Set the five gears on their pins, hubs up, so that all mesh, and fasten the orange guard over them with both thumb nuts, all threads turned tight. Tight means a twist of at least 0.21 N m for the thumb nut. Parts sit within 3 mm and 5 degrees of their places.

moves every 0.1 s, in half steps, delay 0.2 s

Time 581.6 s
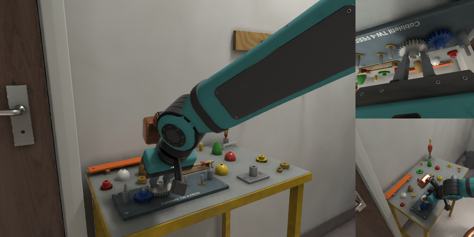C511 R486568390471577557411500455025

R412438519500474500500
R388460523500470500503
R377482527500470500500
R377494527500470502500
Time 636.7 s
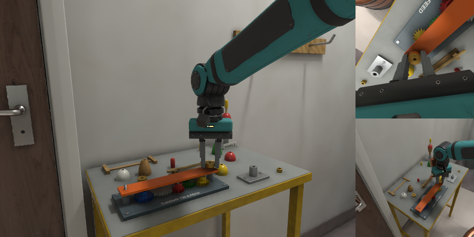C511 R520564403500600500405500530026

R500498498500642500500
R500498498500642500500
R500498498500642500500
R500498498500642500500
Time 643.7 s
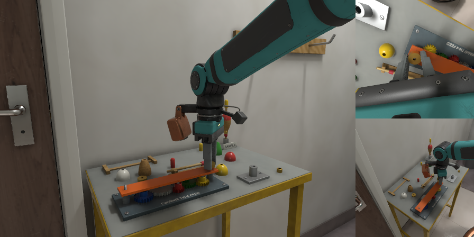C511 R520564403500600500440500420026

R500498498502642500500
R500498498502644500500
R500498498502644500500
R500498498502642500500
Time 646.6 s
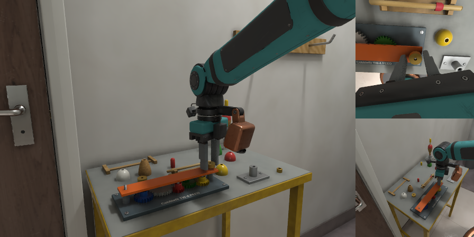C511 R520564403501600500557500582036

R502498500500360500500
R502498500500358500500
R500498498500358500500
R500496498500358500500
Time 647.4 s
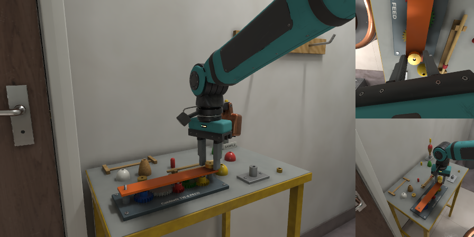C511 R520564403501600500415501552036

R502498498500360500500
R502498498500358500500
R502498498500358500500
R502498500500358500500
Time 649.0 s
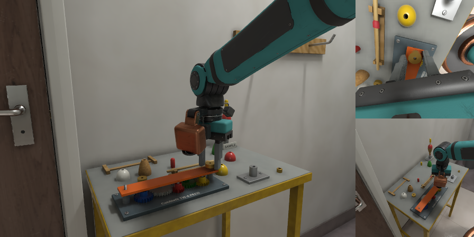C511 R520564403500600500596500471036

R502496498500448498500
hold
R500498498500496500464
hold
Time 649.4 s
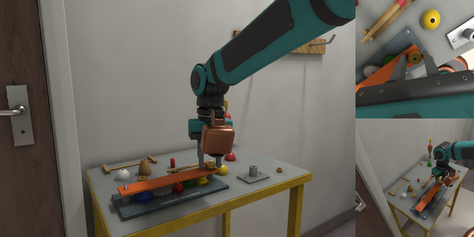C511 R520564403501600500599499512036

R500498498
hold
R500498498500508500500
R500498498500546500500
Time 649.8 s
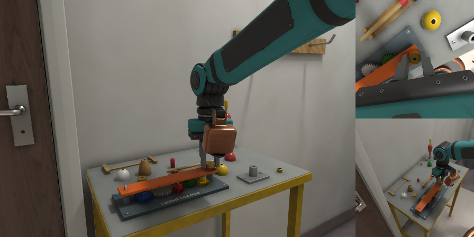C511 R520564403501600500599499513026

R500498498500590500500
R500498498500624500500
R500498498502638500500
R500498498502642500500
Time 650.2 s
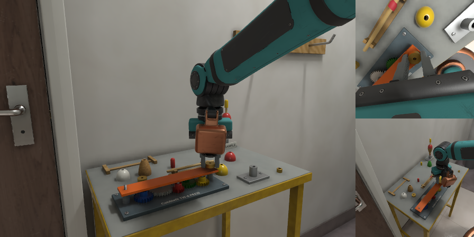C511 R520564403501600500596499474026

R500498498502642500500
R500498498500642502500
R500498498502642502500
R500498498502642502500
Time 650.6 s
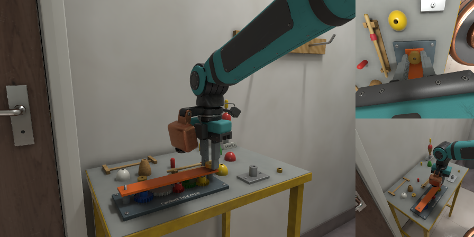C511 R520564403501600500547499412026

R500498498502642502500
R500498498502642500500
R500498498502642500500
R500498498502642500500
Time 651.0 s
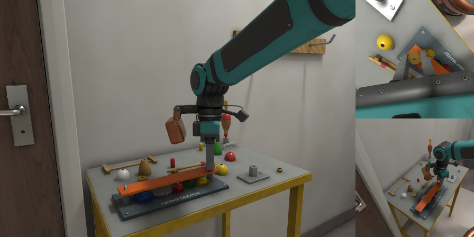C511 R520564403500600499457500410026

R500498498502642500500
R500498498502642500500
R500498498502642500500
R500498498502642500500
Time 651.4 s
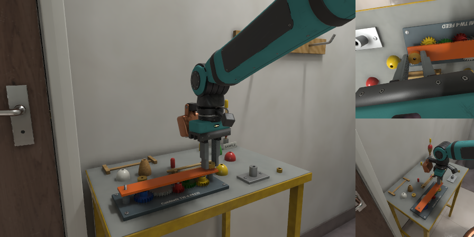C511 R520564403500600499405500470026

R500498498502642498500
R500498498502642498500
R500498498502642498500
R500498498500642500500
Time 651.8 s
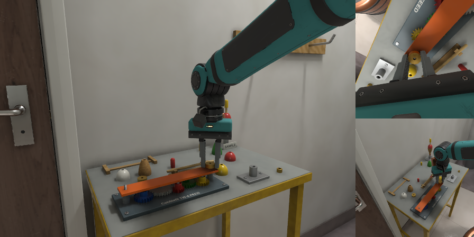C511 R520564403500600500409500541026

R500498498500642500500
R500498498500642500500
R500498498500642500500
R498498498500642500500
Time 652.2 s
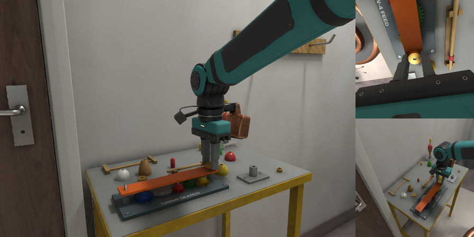C511 R520564403501600500468500595026

R498498498502642500500
R498498498502642500500
R500498498502634500500
R500498498502596502500
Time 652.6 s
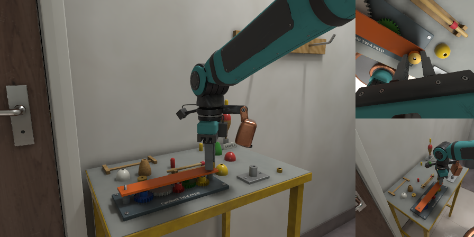C511 R520564403501600500548500588026

hold
hold
R500498498500504500500
hold
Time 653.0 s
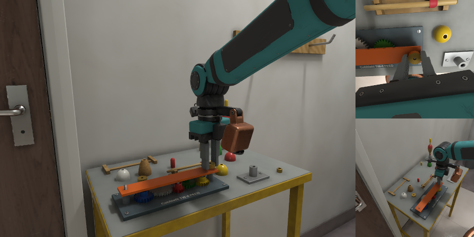C511 R520564403501600500579499561026

hold
hold
R500498498500500500510
hold
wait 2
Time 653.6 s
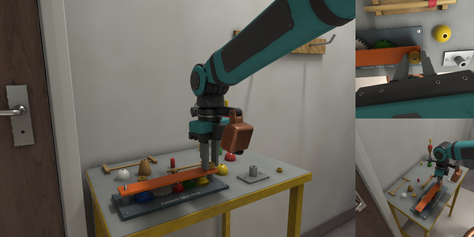C511 R520564403501600500579499561036

R500498498500476500500
R500498498500432500500
R500498498500392500500
R502498498500368500500
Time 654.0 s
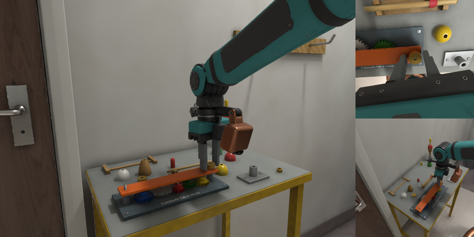C511 R520564403501600500575499566036

R502498498500362500500
R502496498500360500500
R502496500500358500500
R502496500500358500500
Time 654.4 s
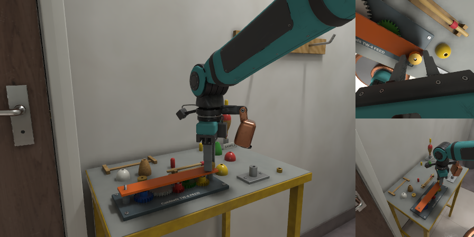C511 R520564403501600500511500599036

R502498498500358500500
R502498498500360500500
R500498498500360500500
R500498498500360500500
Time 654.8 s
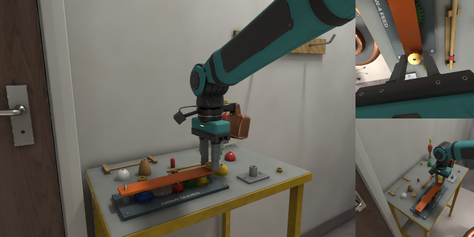C511 R520564403501600500434500575036

R502498498500358500500
R502498498500358500500
R502496498500358500500
R502496498498360500500
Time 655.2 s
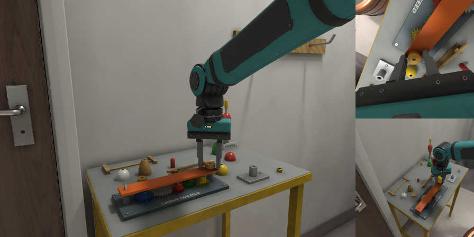C511 R520564403501600500400501493036

R502496498498360500500
R502498500498360500500
R502498500500358502500
R502498500500358502500
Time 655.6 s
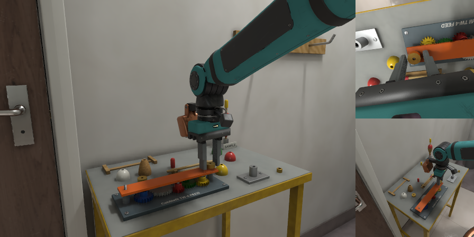C511 R520564403501600500430501429036

R502498498500360500500
R500498498500360500500
R500498498498360500500
R502496498498358500500
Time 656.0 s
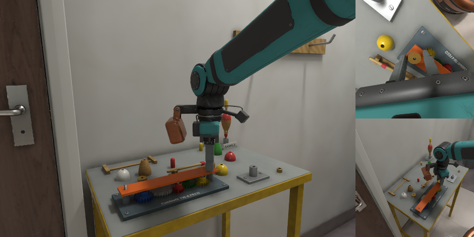C511 R520564403500600501514500401036

R502496498500358500500
R502498498500360500500
R502498498500360500500
R500498500500360498500
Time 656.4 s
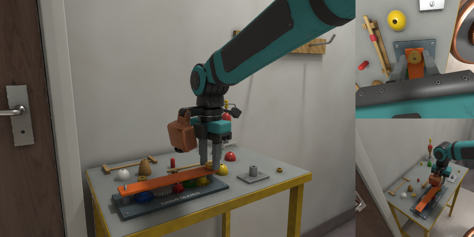C511 R520564403500600500576500435036

R500498500500384498500
R500498498500426498500
R502498498
hold
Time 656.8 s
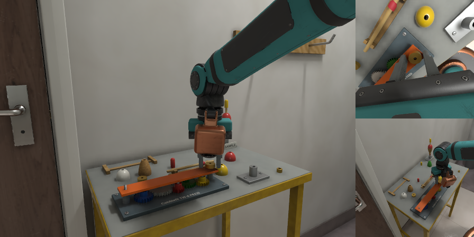C511 R520564403501600500600499509036

R502496498500498500464
hold
hold
hold
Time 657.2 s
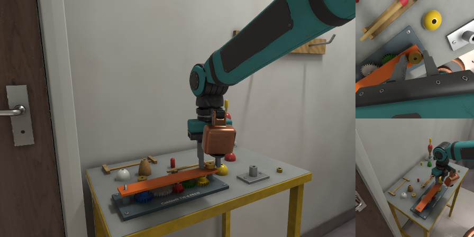C511 R520564403501600500599499513027

R500498498500526502500
R500498498500570502500
R500498498500610502500
R500498498500632502500
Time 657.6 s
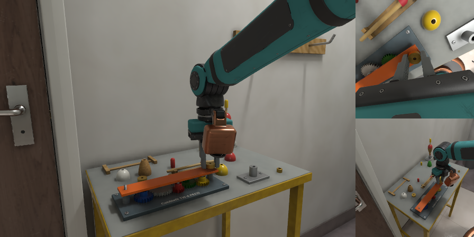C511 R520564403501600500600499506026

R500498498502638502500
R500498498502640502500
R500498498502640502500
R500498498502642502500
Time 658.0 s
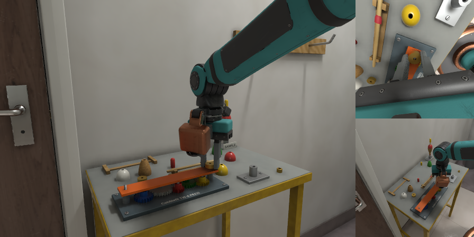C511 R520564403501600500578499437026

R500498498502642502500
R500498498502640500500
R500498498502640500500
R500498498502640500500
